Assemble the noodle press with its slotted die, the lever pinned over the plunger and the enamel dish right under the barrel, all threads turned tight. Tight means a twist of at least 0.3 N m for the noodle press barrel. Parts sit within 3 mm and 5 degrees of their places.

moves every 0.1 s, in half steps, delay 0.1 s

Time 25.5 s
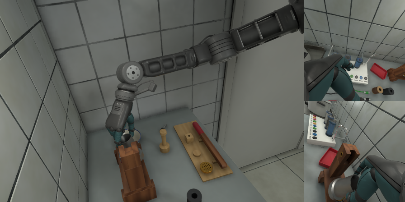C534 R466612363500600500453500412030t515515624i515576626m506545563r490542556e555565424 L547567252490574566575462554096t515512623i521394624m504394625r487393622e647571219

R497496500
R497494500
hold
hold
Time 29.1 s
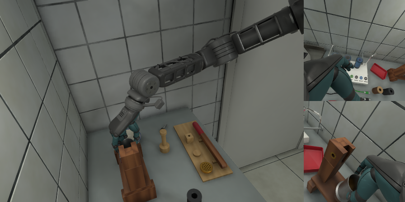C534 R466618363500600500413500451029t514516624i515577625m506545563r490543556e559570429 L547566252490574566575462554096t515512623i521394624m504394625r487393622e647571219

R500500500500588500500
R501500502502592499500
R503500500502594499500
R503500500502594499500
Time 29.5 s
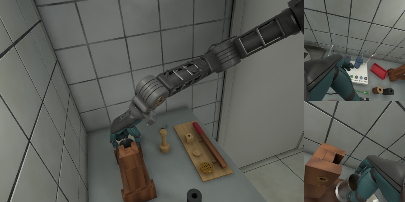C534 R466618363500600500401500512029t515517624i516577625m506545563r490543556e559573423 L547566252490574566575462554096t515512623i521394624m504394625r487393622e647571219

R503500500502594499500e483486411
R504500499502594499500
R504498499502582499500
R504502499502564499500t500512498i501486498
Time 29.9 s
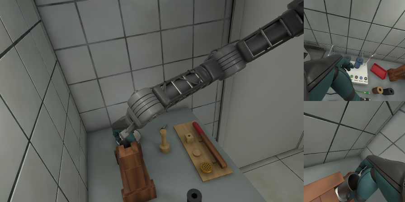C534 R465618363499600500430500571029t516517624i516578625m506545563r490543556e556571405 L547566252490574566575462554096t515512623i521394624m504394625r487393622e647571219

R503502500500536500500t500504499i500494499
R501500502500508500500t500499500i500501500
R503500503502476499500t500497500i500503500
R501502502502450499500t500495500i500505500
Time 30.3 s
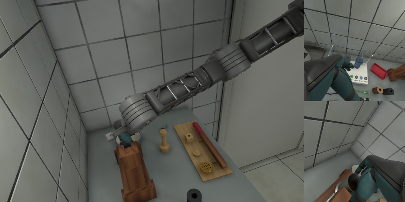C534 R465618363499600500444499583032t516515624i516579625m506545563r490543556e555566394 L547566252490574566575462554096t515512623i521394624m504394625r487393622e647571219

R500502503499424498500t499494500i500506500m500499505r500498504e511530594
R500502503499406498500t499496500i499503500m500500506r500497506
R500500503500396500500m500500506r500497507
R502502499500394500500m500500506r500499506
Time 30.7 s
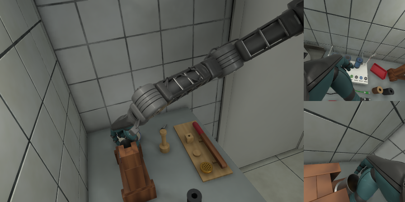C534 R465618364500600500408499540039t515510624i515584625m506544568r490541561e557572411 L547567252490574567575462554096t515512623i521394624m504394625r487393622e647571219

R500500497499396498500m500499505e511490576
R499498498499398498500t500501500
R498498501497406500500m500500502r500500501
R498498501497414500500e493476519
